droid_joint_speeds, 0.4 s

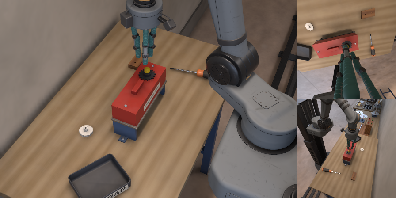R joints 31 -16 11 119 -16 59 -61, 475 -155 219, 0 0 -100, 50 -86 0, 28. Torso joints 803. Base. Camera 70 694 1059, 28 -61 -74, -91 -42 0

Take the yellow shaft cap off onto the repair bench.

[0.02, 0.02, 0.20, 0.26, 0.16, -0.55, 0.14, 0.78, 0.000, 0.000, 0.000, 0.000]
